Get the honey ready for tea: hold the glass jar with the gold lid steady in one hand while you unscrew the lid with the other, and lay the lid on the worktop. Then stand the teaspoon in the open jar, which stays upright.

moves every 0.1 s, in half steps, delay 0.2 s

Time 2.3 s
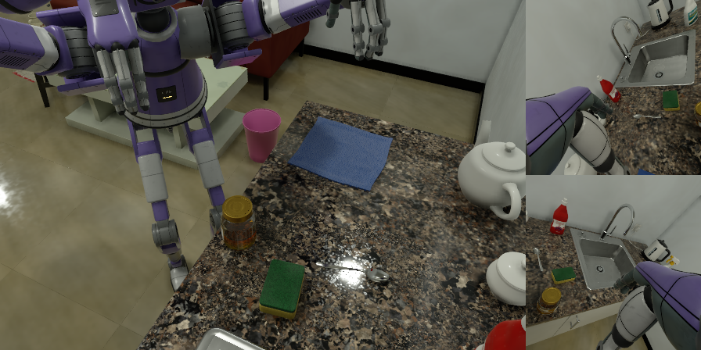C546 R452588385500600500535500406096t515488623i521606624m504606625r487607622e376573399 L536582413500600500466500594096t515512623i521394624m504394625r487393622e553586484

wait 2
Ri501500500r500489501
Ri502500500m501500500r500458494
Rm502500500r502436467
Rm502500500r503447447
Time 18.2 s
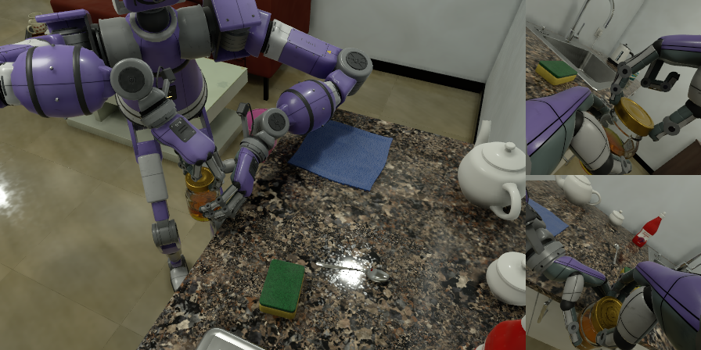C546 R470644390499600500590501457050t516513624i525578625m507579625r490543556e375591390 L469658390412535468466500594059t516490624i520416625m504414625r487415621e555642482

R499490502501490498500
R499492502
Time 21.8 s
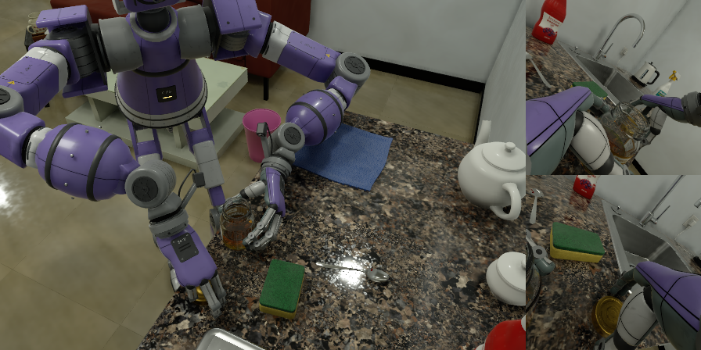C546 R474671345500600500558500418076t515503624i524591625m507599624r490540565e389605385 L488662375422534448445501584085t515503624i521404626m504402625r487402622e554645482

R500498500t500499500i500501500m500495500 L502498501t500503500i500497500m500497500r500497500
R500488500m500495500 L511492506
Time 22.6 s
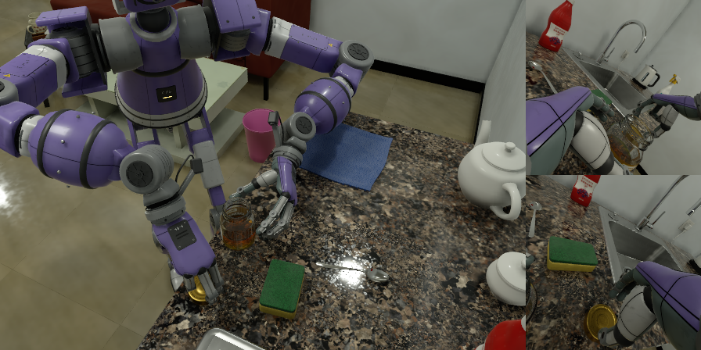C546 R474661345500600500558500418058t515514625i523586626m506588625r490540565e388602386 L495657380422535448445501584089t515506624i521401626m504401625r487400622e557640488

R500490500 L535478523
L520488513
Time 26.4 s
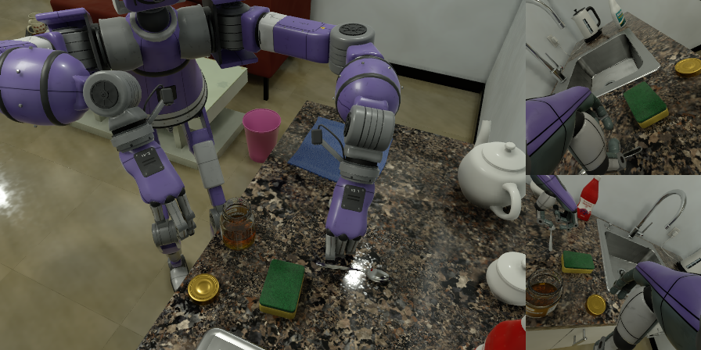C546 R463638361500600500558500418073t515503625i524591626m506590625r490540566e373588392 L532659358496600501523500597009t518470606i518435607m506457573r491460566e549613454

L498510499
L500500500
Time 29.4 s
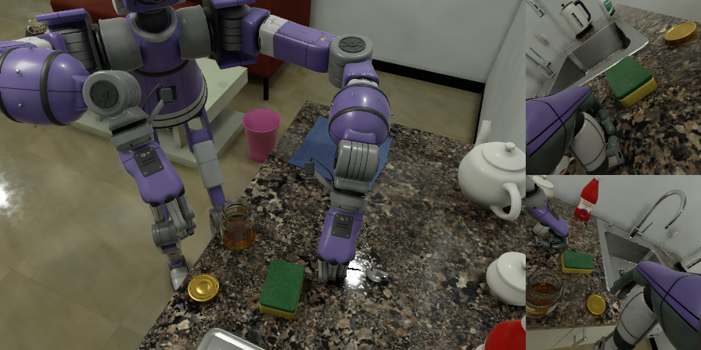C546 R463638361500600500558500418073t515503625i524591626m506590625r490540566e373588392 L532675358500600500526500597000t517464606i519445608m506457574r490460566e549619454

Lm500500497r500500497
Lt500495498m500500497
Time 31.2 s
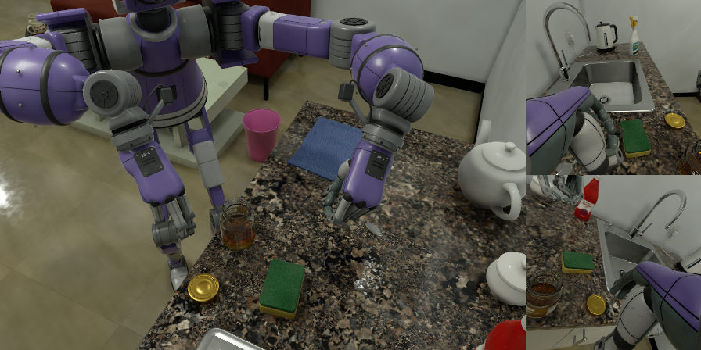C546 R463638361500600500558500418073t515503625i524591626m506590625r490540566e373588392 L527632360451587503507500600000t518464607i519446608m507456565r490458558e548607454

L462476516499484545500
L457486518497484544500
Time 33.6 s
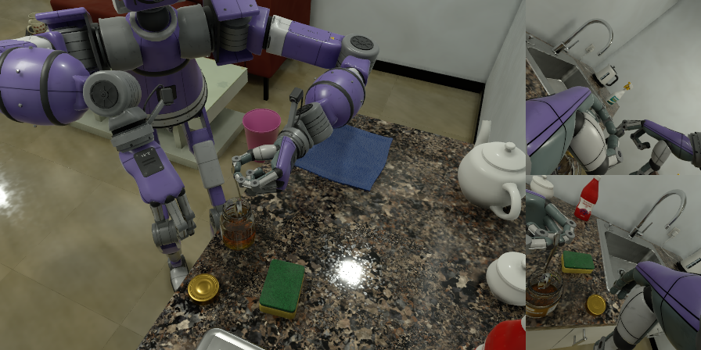C546 R463638361500600500558500418073t515503625i524591626m506590625r490540566e373588392 L487630375405502469469500595000t518463607i520446608m507456567r490458559e557633480

L504544502499500502500
L504534500
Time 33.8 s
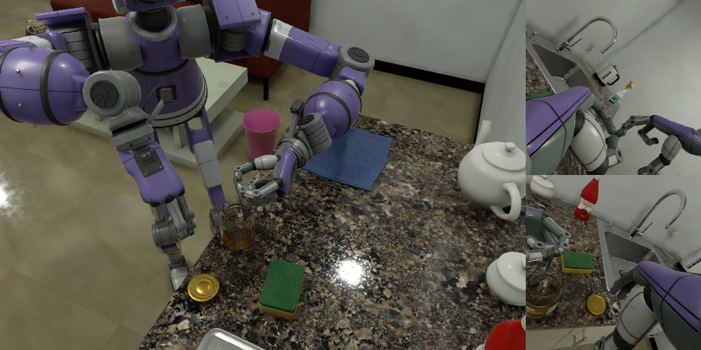C546 R463638361500600500558500418073t515503625i524591626m506590625r490540566e373588392 L488636375405501469469500595000t518463606i520446608m507456567r490458559e556640481

L502520501
hold
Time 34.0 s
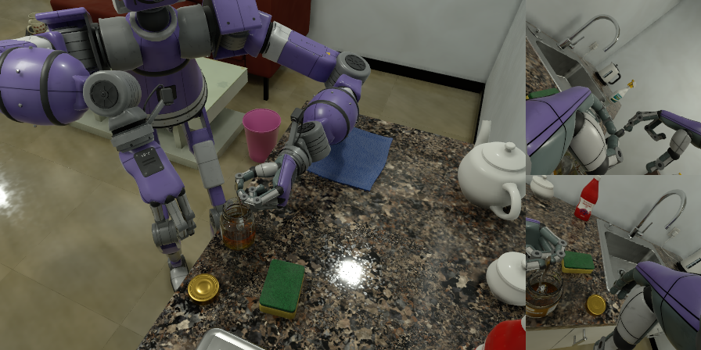C546 R463638361500600500558500418073t515503625i524591626m506590625r490540566e373588392 L489642375405500469469500595000t518463606i520446608m507456567r490458559e553648483

hold
hold
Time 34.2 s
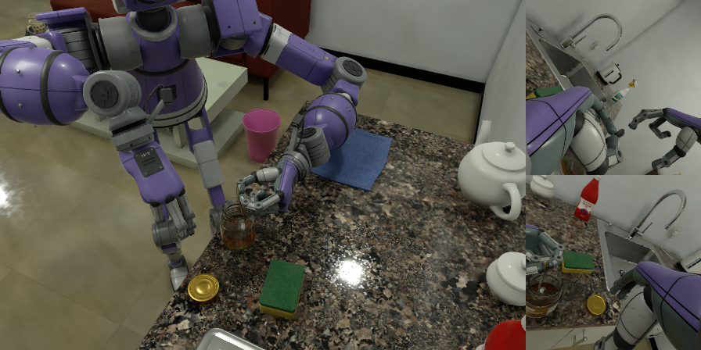C546 R463638361500600500558500418073t515503625i524591626m506590625r490540566e373588392 L489643375405500469469500595000t518463606i520446608m507456567r490458559e553649483

hold
Lt501496498i500503499
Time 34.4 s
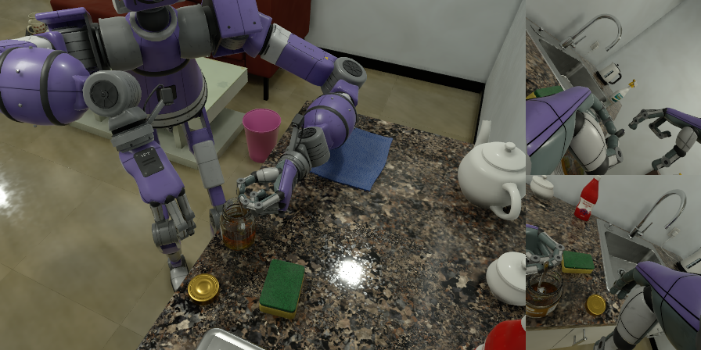C546 R463638361500600500558500418073t515503625i524591626m506590625r490540566e373588392 L489643376405500469469500595000t518463606i520446608m507456567r490458559e553649483

Lt501498499i500501500
Lt500501500i500499500
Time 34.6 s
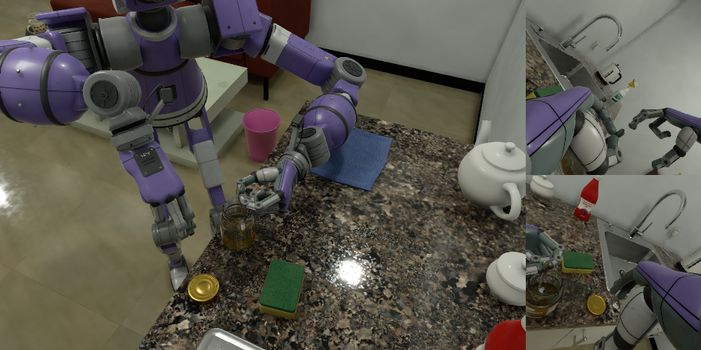C546 R463638361500600500558500418073t515503625i524591626m506590625r490540566e373588392 L489643376405500469469500595000t518463606i520446608m507456567r490458559e553649483

hold
Lt500502500i500498500
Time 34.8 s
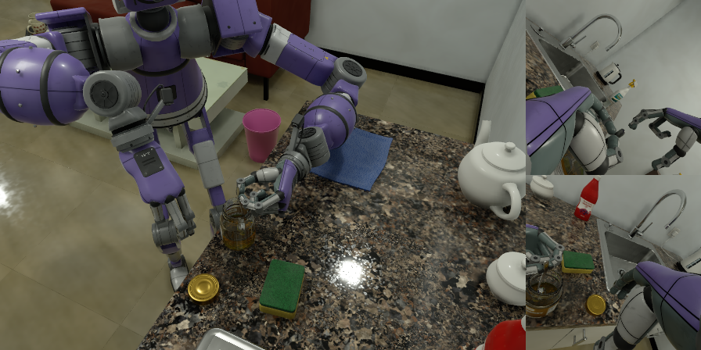C546 R463638361500600500558500418073t515503625i524591626m506590625r490540566e373588392 L489643376405500469469500595000t518463607i520446608m507456567r490458559e553649483

Lt500503500i500497500
Lt500505500i500494500
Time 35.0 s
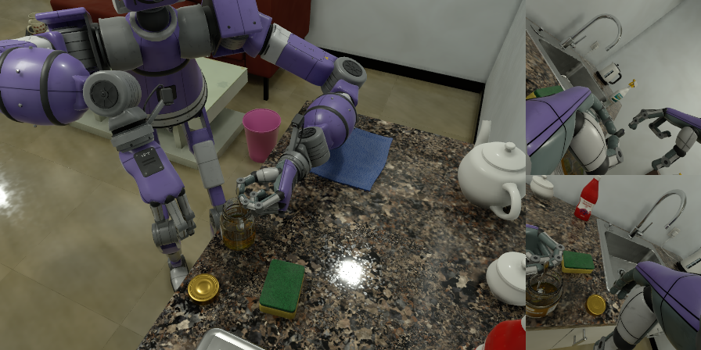C546 R463638361500600500558500418073t515503625i524591626m506590625r490540566e373588392 L489643376405500469469500595000t518464607i520445608m507456567r490458559e553649483

Lt499509501i498489500m500500504r500501503
Lt499508501i498490500m500501505r500501505
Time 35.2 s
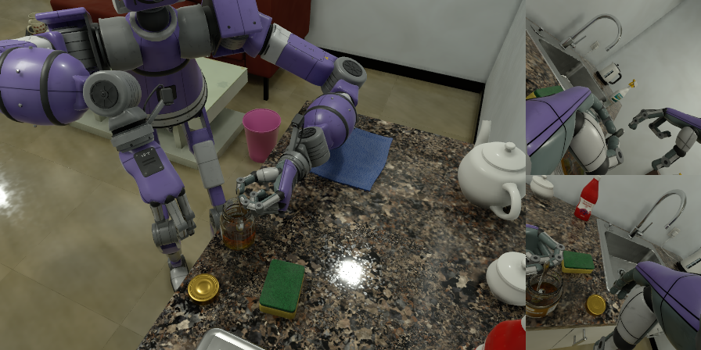C546 R463638361500600500558500418073t515503625i524591626m506590625r490540566e373588392 L489643376405500469469500595000t518465607i520444608m507456567r490458559e553649483

Li498493500m500500506r500501505
Lt500502499r500501504
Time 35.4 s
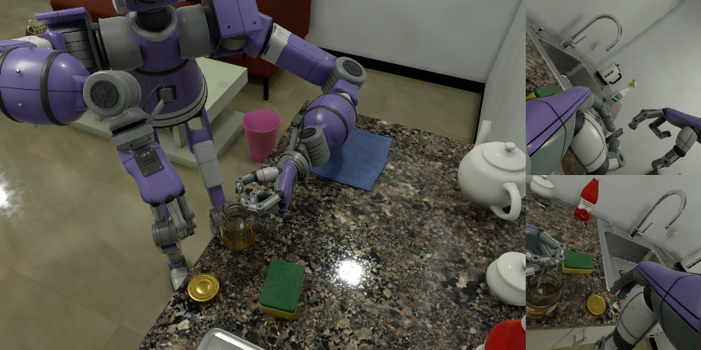C546 R463638361500600500558500418073t515503625i524591626m506590625r490540566e373588392 L489643376405500469469500595009t517471607i519437608m507456569r490459560e553649483

hold
Lt500501499i500499500m500500501r500500502
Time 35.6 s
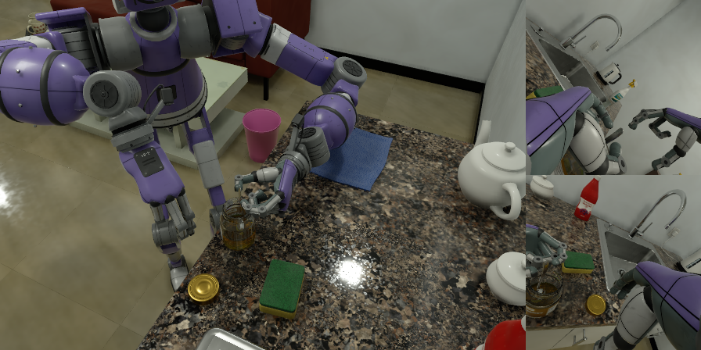C546 R463638361500600500558500418073t515503625i524591626m506590625r490540566e373588392 L489643376405500469469500595014t517474607i518433608m507457571r490459563e553649483

L512498504t499506500i499493500
L527492509t498510501i499490499
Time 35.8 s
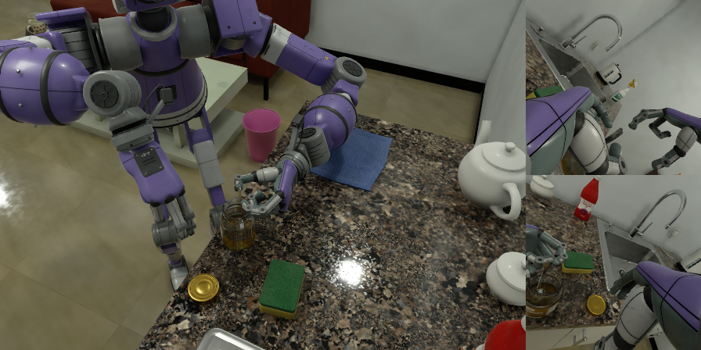C546 R463638361500600500558500418073t515503625i524591626m506590625r490540566e373588392 L489643376405500469469500595015t517474606i517432608m507456573r490460565e553649483

L544486514
L556478518i499495500m500500501e511488531
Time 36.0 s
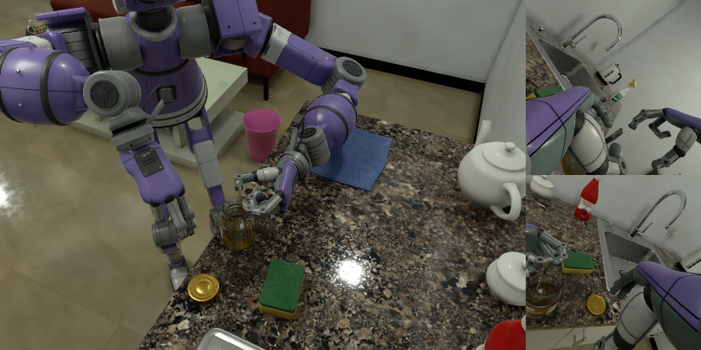C546 R463638361500600500558500418073t515503625i524591626m506590625r490540566e373588392 L489643376405500469469500595017t517476606i517431608m507456574r490460566e553649483

L564466520t500502500
L565452523
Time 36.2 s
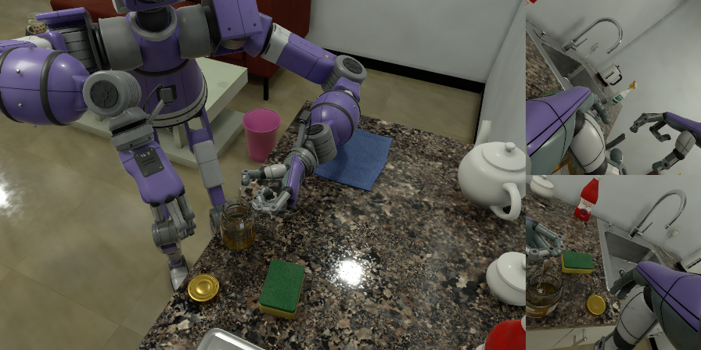C546 R463638361500600500558500418073t515503625i524591626m506590625r490540566e373588392 L494642377405500469469500595028t516483607i516423607m507456574r490460566e553649486

L560448520e508480527
L552452516e506484519
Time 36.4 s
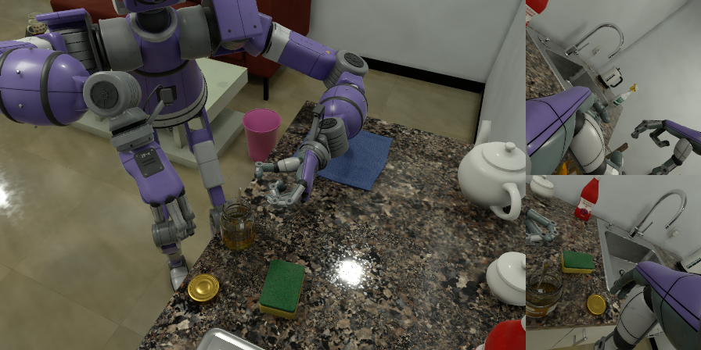C546 R463638361500600500558500418073t515503625i524591626m506590625r490540566e373589392 L501638379405500469469500595030t515484607i516422608m507456574r490460566e555646490

L544460514
L533468510
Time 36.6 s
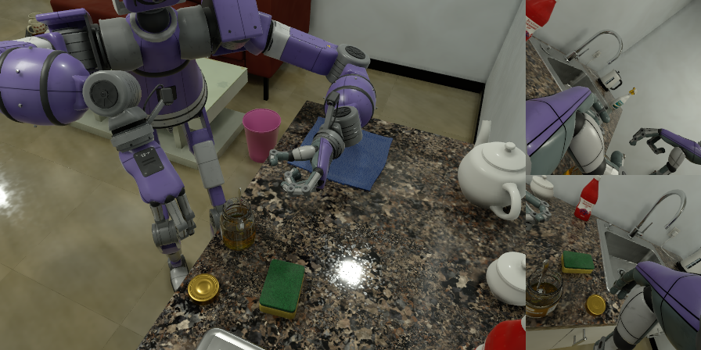C546 R463638361500600500558500418073t515503625i524591626m506590625r490540566e373588392 L507633382405500469469500595030t516484607i516422608m507456575r490460566e556644493

L520480506
L508492502
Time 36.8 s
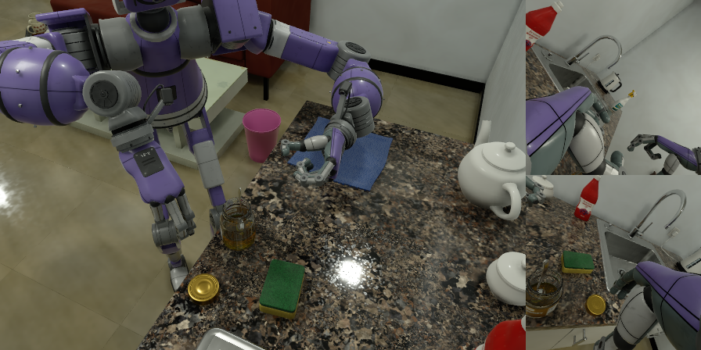C546 R463638361500600500558500418073t515503625i524591626m506590625r490540566e373588392 L512628383405501469469500595030t516484607i516422608m507456575r490460566e557642495

hold
hold
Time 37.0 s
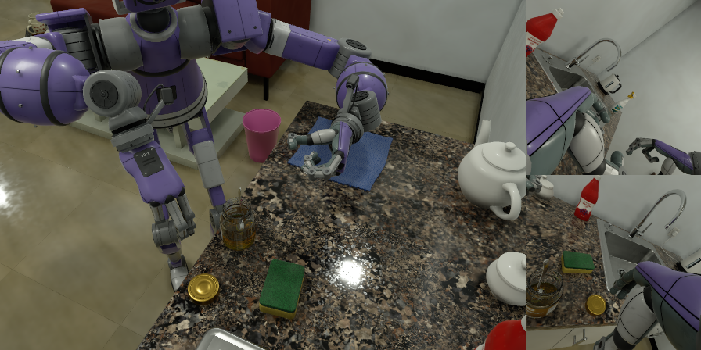C546 R463638361500600500558500418073t515503625i524591626m506590625r490540566e373588392 L515626384405500469469500595030t516484607i516422608m507456575r490460566e557641495

hold
hold
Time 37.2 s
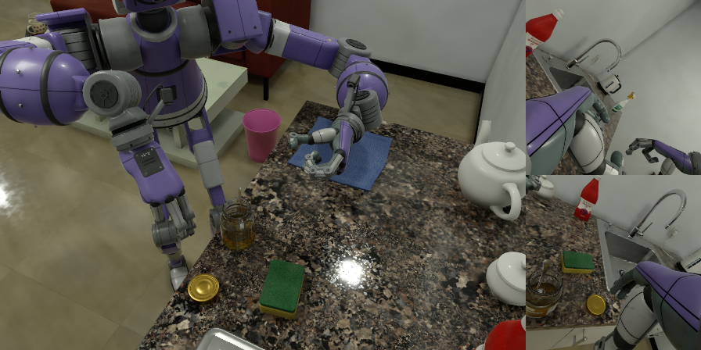C546 R463638361500600500558500418073t515503625i524591626m506590625r490540566e373588392 L515626384405500469469500595030t516484607i516422608m507456575r490460566e557641495

hold
hold
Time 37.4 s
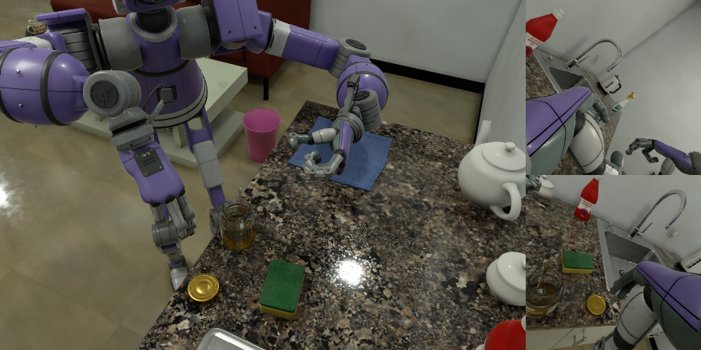C546 R463638361500600500558500418073t515503625i524591626m506590625r490540566e373588392 L515626384405500469469500595030t516484607i516422608m507456575r490460566e557641495

hold
hold
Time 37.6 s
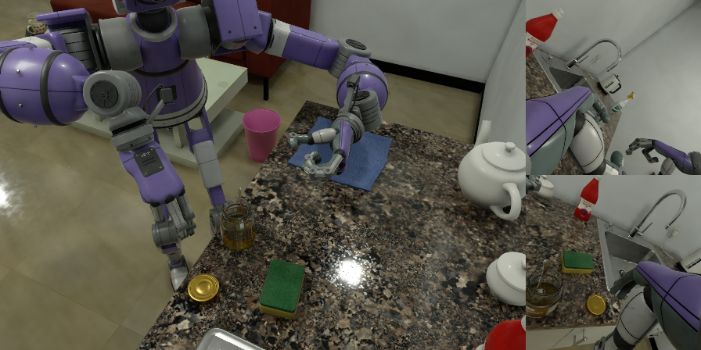C546 R463638361500600500558500418073t515503625i524591626m506590625r490540566e373588392 L515626384405500469469500595030t516484607i516422608m507456575r490460566e557641495

hold
hold
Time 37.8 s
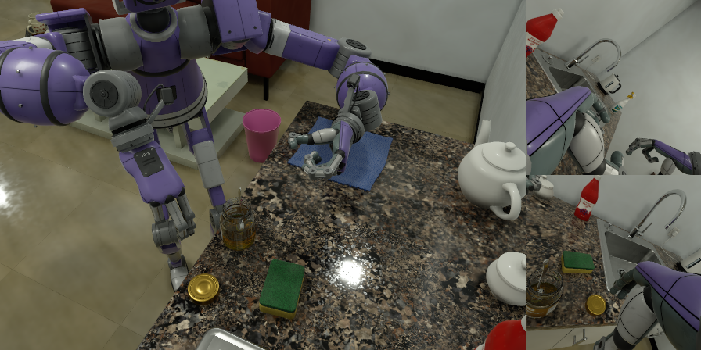C546 R463638361500600500558500418073t515503625i524591626m506590625r490540566e373588392 L515626384405500469469500595030t516484607i516422608m507456575r490460566e557641495

hold
hold
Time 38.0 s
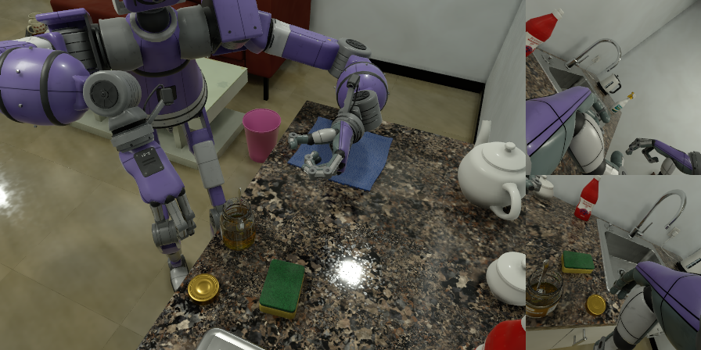C546 R463638361500600500558500418073t515503625i524591626m506590625r490540566e373588392 L515626384405500469469500595030t516484607i516422608m507456575r490460566e557641495

hold
hold
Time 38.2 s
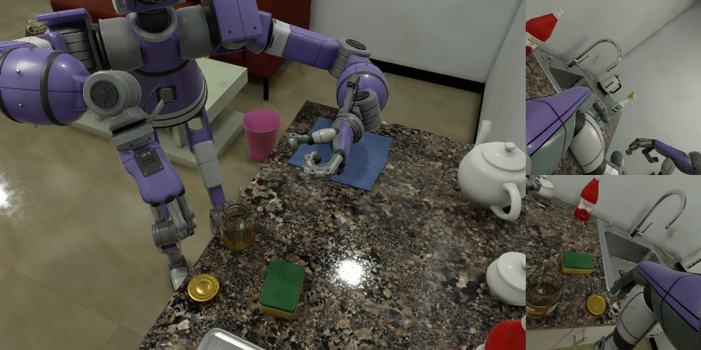C546 R463638361500600500558500418073t515503625i524591626m506590625r490540566e373588392 L515626384405500469469500595030t516484607i516422608m507456575r490460566e557641495

hold
hold
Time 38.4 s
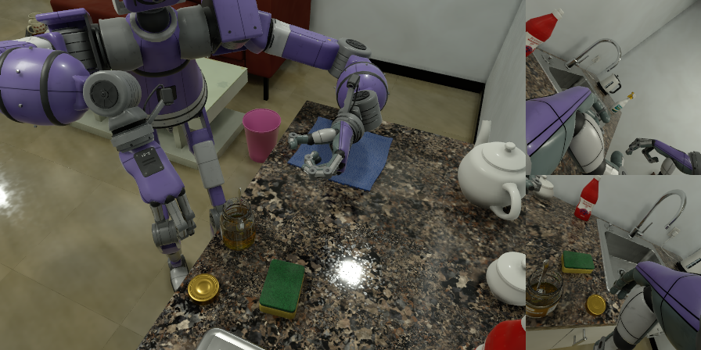C546 R463638361500600500558500418073t515503625i524591626m506590625r490540566e373588392 L515626384405500469469500595030t516484607i516422608m507456575r490460566e557641495

done
